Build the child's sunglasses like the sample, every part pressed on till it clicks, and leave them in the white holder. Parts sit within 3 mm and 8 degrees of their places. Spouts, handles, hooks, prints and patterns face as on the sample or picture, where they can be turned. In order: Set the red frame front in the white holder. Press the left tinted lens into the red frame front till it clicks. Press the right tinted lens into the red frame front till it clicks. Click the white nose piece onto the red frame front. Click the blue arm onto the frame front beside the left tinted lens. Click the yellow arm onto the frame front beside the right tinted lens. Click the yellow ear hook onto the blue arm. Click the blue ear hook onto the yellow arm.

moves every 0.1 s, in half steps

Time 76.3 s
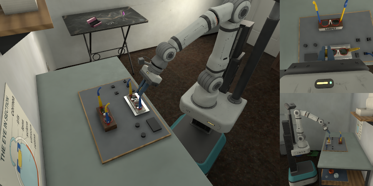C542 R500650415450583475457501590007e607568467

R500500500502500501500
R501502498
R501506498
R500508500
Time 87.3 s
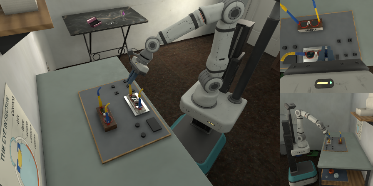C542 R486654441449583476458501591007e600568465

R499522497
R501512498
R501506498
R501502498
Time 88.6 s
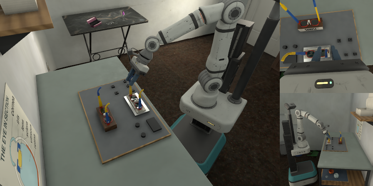C542 R487654441450583476458501591034e601568465

hold
hold
R504498501500500500526
R511492504
R524480511
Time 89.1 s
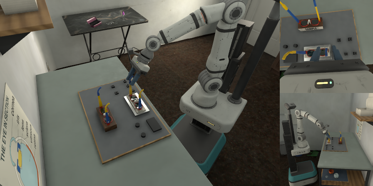C542 R488653442450584476458501591044e602568466

R536468517
R546462520
R551458522
R550460522
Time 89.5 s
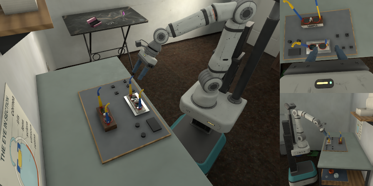C542 R498645446450583476458501591060e614568467

R540466518
R528478512
R514488507
R507494505
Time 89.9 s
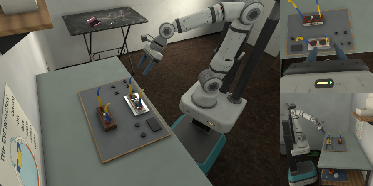C542 R503640449450583476458501591060e623570467

hold
hold
hold
hold
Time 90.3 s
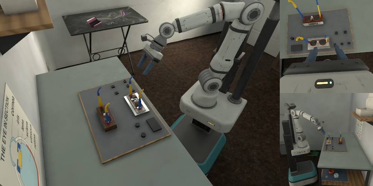C542 R503640449450583476458501591060e623570467

hold
hold
hold
hold
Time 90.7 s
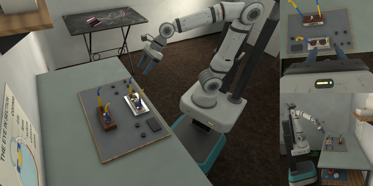C542 R503640449450583476458501591060e623570467

done
